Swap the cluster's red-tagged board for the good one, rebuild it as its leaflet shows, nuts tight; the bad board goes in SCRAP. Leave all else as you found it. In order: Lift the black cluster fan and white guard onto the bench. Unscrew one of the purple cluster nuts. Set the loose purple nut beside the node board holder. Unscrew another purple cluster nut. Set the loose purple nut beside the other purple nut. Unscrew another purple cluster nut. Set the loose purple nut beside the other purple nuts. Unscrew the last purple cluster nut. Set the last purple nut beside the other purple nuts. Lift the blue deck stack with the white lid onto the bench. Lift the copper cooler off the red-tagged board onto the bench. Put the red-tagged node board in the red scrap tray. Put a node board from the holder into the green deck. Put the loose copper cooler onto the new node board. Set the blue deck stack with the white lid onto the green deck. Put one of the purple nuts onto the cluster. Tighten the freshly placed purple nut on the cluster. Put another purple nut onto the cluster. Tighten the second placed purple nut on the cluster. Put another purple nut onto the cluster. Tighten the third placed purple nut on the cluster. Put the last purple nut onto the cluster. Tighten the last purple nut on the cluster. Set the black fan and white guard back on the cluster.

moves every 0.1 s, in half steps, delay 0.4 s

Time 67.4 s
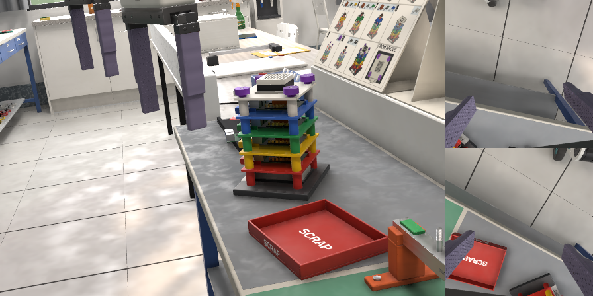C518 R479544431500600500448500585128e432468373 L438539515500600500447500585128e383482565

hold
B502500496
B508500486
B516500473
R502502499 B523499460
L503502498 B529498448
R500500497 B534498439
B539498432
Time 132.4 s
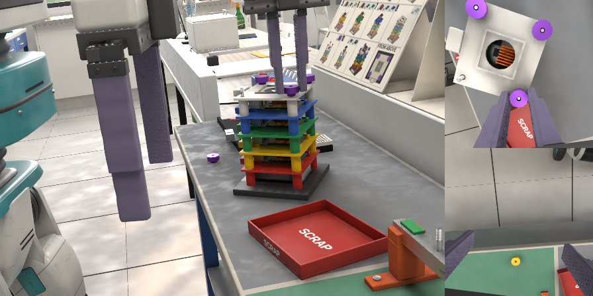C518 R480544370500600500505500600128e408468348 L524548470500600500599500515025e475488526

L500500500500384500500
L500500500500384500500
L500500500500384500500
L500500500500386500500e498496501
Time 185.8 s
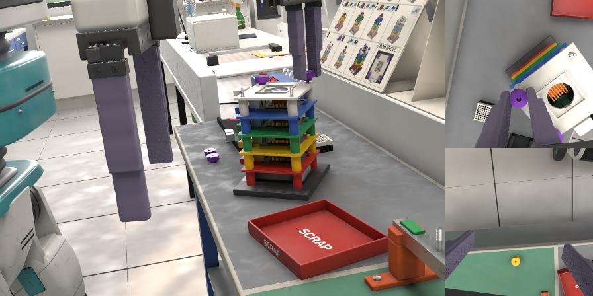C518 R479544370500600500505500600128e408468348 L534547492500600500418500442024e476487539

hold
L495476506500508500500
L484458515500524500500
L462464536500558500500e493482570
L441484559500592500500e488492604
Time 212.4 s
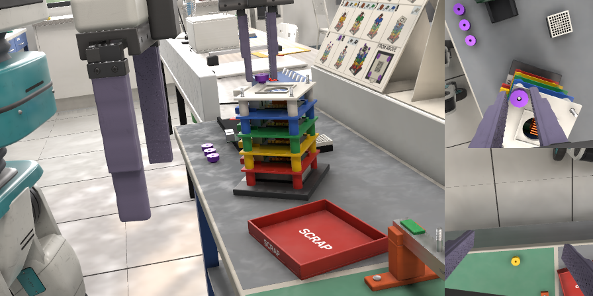C518 R479544370500600500505500600128e408468348 L514548500500600500600500493033e473489563

L500500500500616500500e500500500
L500500500499616498500
L500500500499606498500
L500502500500566500500
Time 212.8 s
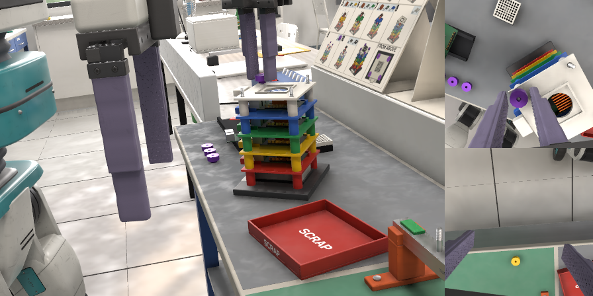C518 R479544370500600500505500600128e408468348 L515548500500600500559500419033e473489563

L502500499500524500500
hold
hold
L500500500500500500488
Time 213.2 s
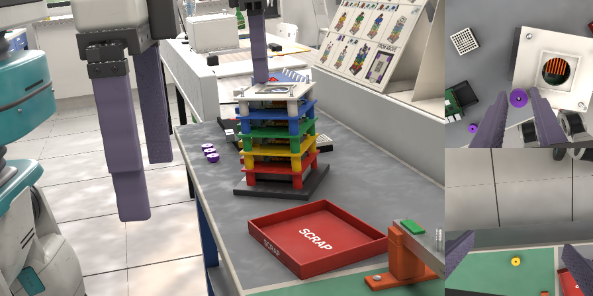C518 R479544370500600500505500600128e408468348 L514548500500600500483500401033e473489563

hold
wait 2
L500500500500490500500
L500500500500450500500e500494500
L500500500500408500500
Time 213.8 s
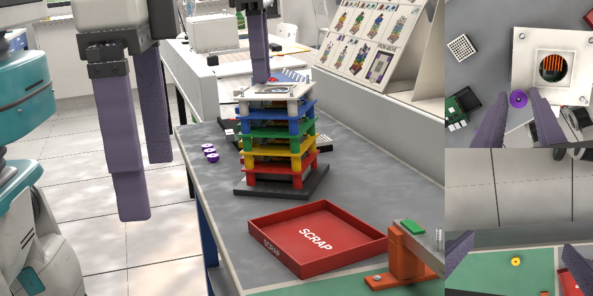C518 R479544370500600500505500600128e408468348 L515548500500600500478500402026e473490563

L500500500500390500500
L500500500500386500500e498492501
L499500498500384500500
L499500498500384500500
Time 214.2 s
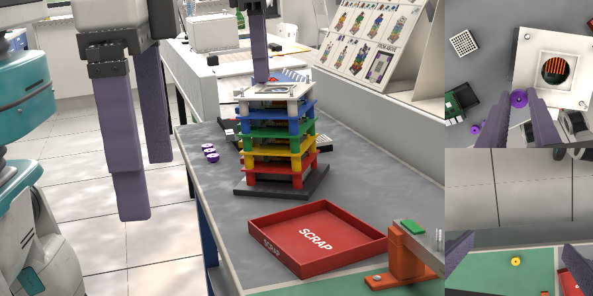C518 R480544370500600500505500600128e408468348 L515548500500600500494500400025e473489563

L499498498500384500500
L499498498500384500500
L499498498500384500500e500496500
L499498498500384500500
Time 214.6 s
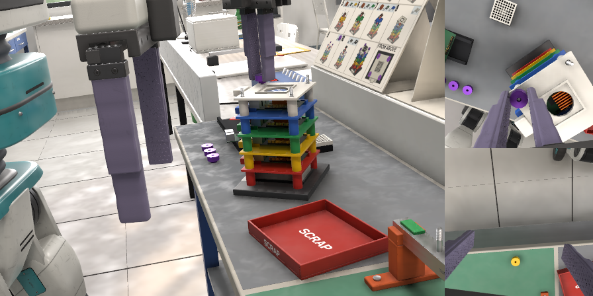C518 R479545370500600500505500600128e408469348 L515548501500600500571500430025e473488563

L502498499500384500500
L502498499500384500500e498496501
L502498499500384500500
L502498499500384500500
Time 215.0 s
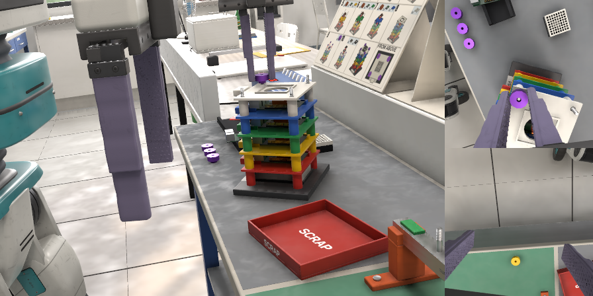C518 R480544370500600500505500600128e408468348 L515548501500600500600500510025e473488563

L502498499499384498500e498492504
L502498499499386498500
L502498499500386500500
L502498499500384500500
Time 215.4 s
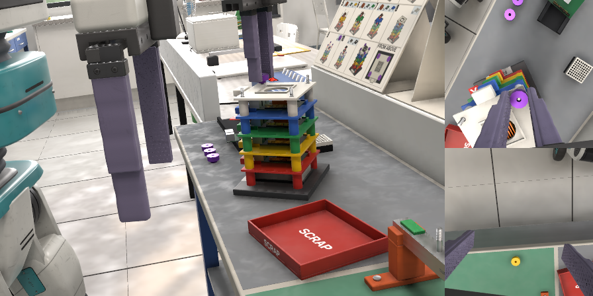C518 R479544370500600500505500600128e408468348 L514548500499600500556500583025e473488562

L502498499500384500500e500498500
L500498500500384500500
L500498500500384500500e500492500
L501498502500384500500
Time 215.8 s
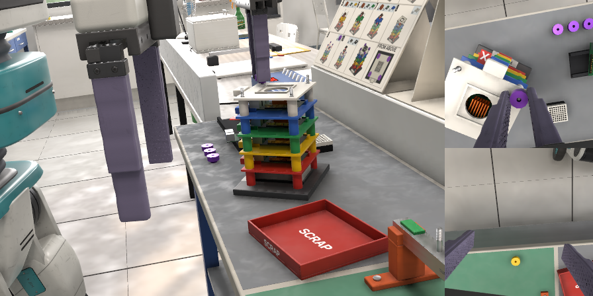C518 R479544370500600500505500600128e408468348 L514548500499600500474500596025e473487562

L500498500502384499500
L500498500502392499500
L500498500500432500500
hold
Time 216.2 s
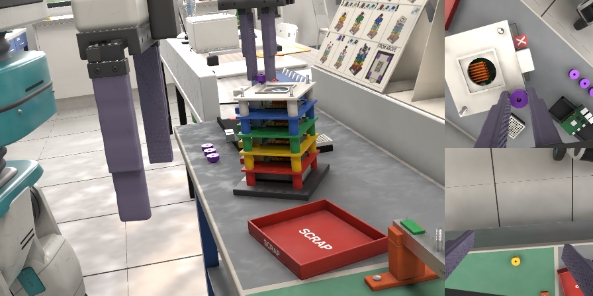C518 R480544370500600500505500600128e408468348 L515548500499600500409500541025e473487563

hold
L500498500500500500500
hold
L500498500500500500515
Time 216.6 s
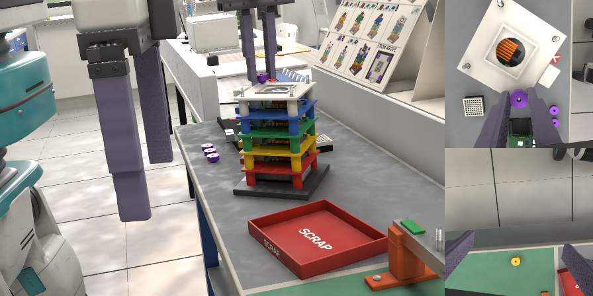C518 R480544370500600500505500600128e408468348 L515548500500600500404500471025e473487563

L500498500500502500508
L500498500500512500500e498490501
L500500500500552500500
L498502501500592500500
L498502501500610500500
L500500500500614500500
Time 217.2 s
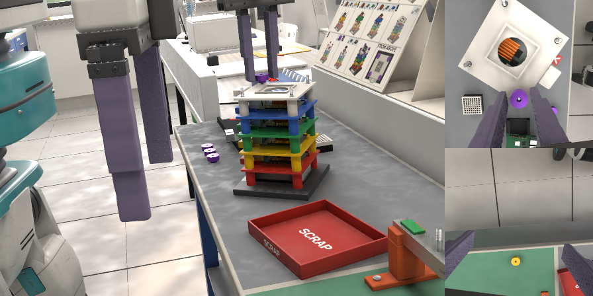C518 R480544370500600500505500600128e408468348 L515548500500600500404500471040e473487563

L500500500500616500500e500500500
L500500500500616500500
L500500500500616500500
L500502500500616500500e500502500
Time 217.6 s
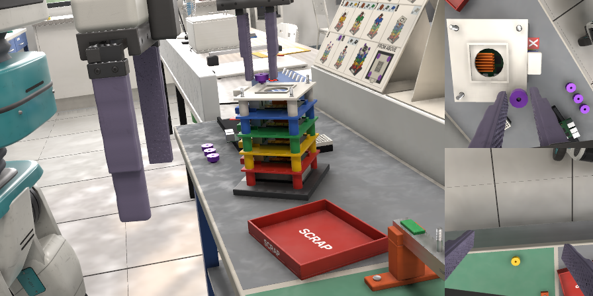C518 R479544370500600500505500600128e408468348 L515548500500600500407500537033e473487563

L500500500500614500500
L500500500500614500500
L500500500500616500500e502500496
L500500500502616499500
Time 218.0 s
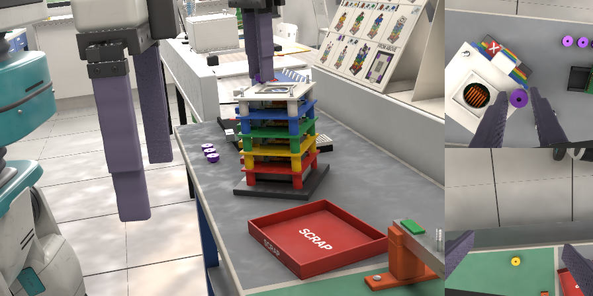C518 R479544370500600500505500600128e408468348 L514548500500600500469500595033e473488563

L500500500502614499500
L500500500500614500500e500496500
L500500500500616500500
L500500500500616500500
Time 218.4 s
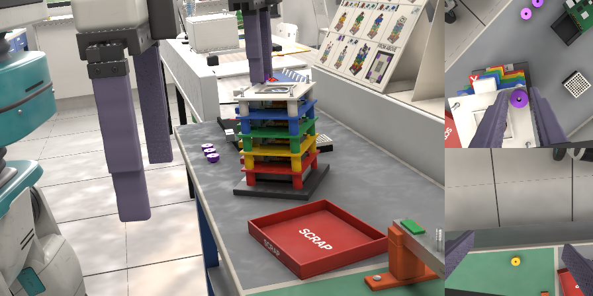C518 R479544370500600500505500600128e408468348 L515548500500600500553500585033e473488563

L500502500500616500500
L501500502500614500500
L500500500500614500500e498496501
L500500500500616500500
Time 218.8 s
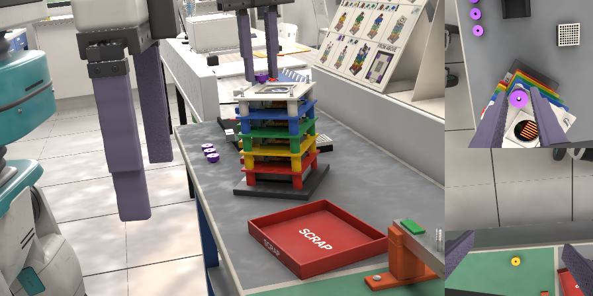C518 R479544370500600500505500600128e408468348 L514548500500600500599500514033e473488563

L500500500500616500500
L500500500500616500500
L500500500499614498500e500498503
L500500500499606498500
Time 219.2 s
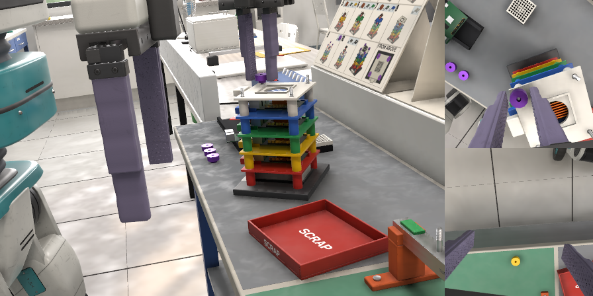C518 R479545370500600500505500600128e408469348 L515548500500600500575500434033e473488563

L500500500500568500500
hold
hold
hold
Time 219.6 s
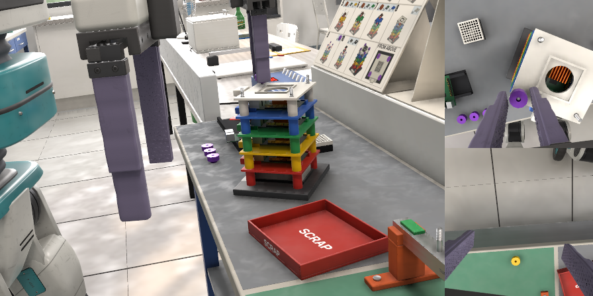C518 R480544370500600500505500600128e408469348 L515548500500600500498500400033e473489563

L500500500500500500488
hold
hold
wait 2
L500500500
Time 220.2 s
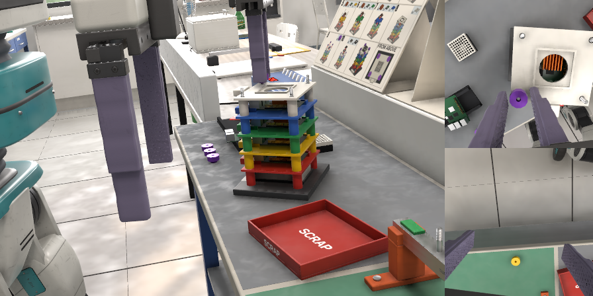C518 R479544370500600500505500600128e408468348 L515548500500600500478500402033e473489563

L500500500500474500500
L500500500500428500500
L500500500500396500500e500494500
L500500500500386500500
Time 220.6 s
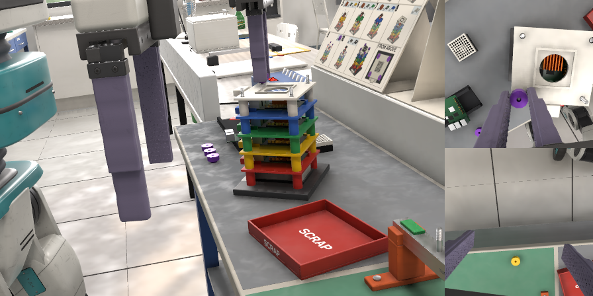C518 R480544370500600500505500600128e408468348 L515548500500600500478500402025e473489563

L500500500500384500500
L500500500500384500500
L500500500500384500500e500494500
L500500500500384500500
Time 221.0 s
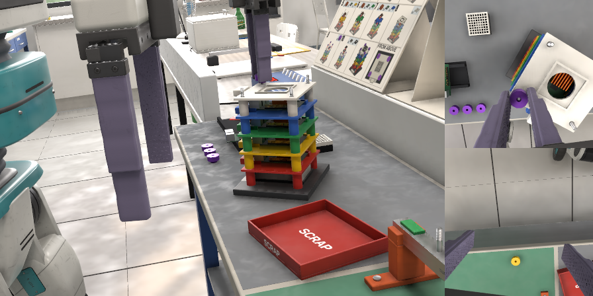C518 R480544370500600500505500600128e408468348 L515548500500600500535500406025e473489563

L500500500500384500500
L500500500500384500500
L500500500500384500500e502496496
L500500500500384500500
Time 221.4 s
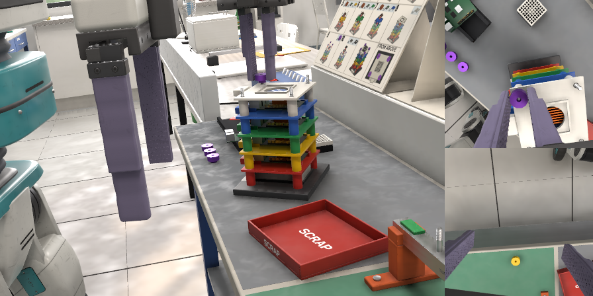C518 R480544370500600500505500600128e408468348 L515548500500600500594500466025e473488563

L500500500500384500500
L500500500500384500500e500496500
L500500500500384500500
L500500500500384500500
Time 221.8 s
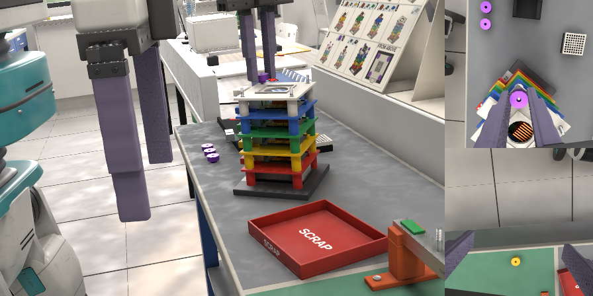C518 R479544370500600500505500600128e408468348 L515548500500600500586500551025e473488563

L500500500500384500500e498492501
L500500500500384500500
L500500500500384500500
L500500500500386500500
